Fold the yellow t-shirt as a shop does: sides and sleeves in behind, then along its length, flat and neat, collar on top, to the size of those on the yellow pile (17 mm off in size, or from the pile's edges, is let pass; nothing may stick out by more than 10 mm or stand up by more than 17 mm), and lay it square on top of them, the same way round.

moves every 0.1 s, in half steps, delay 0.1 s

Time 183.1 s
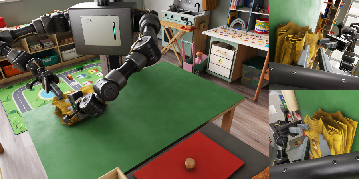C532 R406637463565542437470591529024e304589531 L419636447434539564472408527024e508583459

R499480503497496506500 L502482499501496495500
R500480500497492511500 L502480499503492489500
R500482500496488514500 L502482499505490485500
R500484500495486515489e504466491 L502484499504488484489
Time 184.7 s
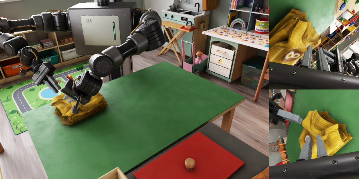C532 R404629463563562453429570495013e307570525 L419629445438562548427432494013e511567459

R500502500492478526500 L498500501509478472500
R500500500492478526500 L500502500509480472500
R500502500492478526500 L500502500509480472500
R500502500491478524500e522470478 L500504500510480473500
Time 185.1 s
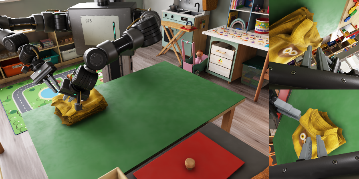C532 R404629463559569458420556480013e310564521 L419629445444570544418448478013e508563460

R500504500491480524500 L500504500510480473500
R500506500491480524500 L500506500510480473500
R502506499491480524500 L498506501508480474500
R502506499492480523500 L498506501508480474500
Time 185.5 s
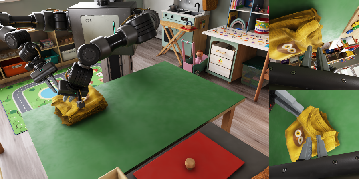C532 R404630463552577462416539463013e315558516 L419630445452577542413468462013e501560461

R500506500492480523500 L500506500508482474500
R500506500491482521500 L501506502507484475500
R500506500492484518500 L499506503508484477500
R501506502492484518500 L498506501507484480500
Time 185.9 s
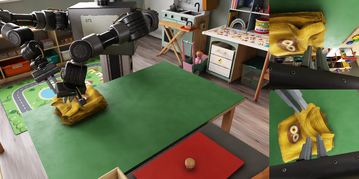C532 R404631463546581464416525451013e319555513 L419631445460582541415483451013e495558462

R502506499492484518500 L500506500507484480500
R502506499494486517500e525478483 L500506500505486481500
R501504497495488515500 L499504503506488483500
R500504500496488514500 L499504503505490485500
